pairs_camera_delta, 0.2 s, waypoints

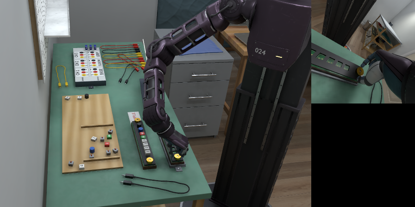R 80 187 1285, -7 84 54, 100 8 1, 16, tips 8 20 104, 14 59 105, 6 38 53, -8 36 48, -18 35 43. Base. Camera 896, 7 -84 -54

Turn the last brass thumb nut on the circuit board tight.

position x=-13 y=-26 z=-5 rotation rx=-0.6 ry=+8.1 rz=+5.2 grip=+4 thumb thumb_x=+4 thumb_y=-2 thumb_z=+0 index index_x=-1 index_y=+2 index_z=+0 middle middle_x=+0 middle_y=+0 middle_z=+5 ring ring_x=+0 ring_y=-2 ring_z=+4 little little_x=+1 little_y=-1 little_z=+4 | base forward=+0 left=+0 turn_left=+0.0
